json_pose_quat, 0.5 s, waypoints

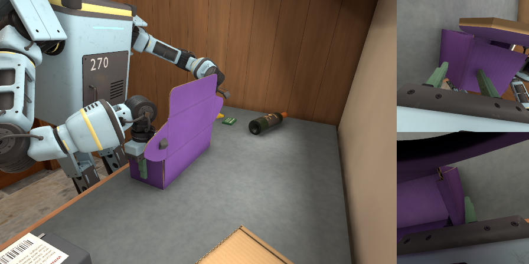R 363 -233 37, 0 -1 -100, -18 -98 1, 10. L 425 115 118, -12 -70 -71, -13 -69 71, 64. Base. Camera 684 -755 450, -26 88 -41, 95 30 3
{"right": {"position": [0.363, -0.233, 0.037], "rotation": [0.003, 0.996, -0.089, 0.002], "gripper": 0.010}, "left": {"position": [0.425, 0.115, 0.118], "rotation": [0.382, 0.920, -0.084, -0.031], "gripper": 0.064}, "base": [0.000, 0.000, 0.000]}

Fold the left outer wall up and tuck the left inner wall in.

{"right": {"position": [0.363, -0.231, 0.035], "rotation": [0.001, 0.996, -0.090, 0.001], "gripper": 0.009}, "left": {"position": [0.422, 0.089, 0.107], "rotation": [0.291, 0.953, -0.086, -0.025], "gripper": 0.056}}
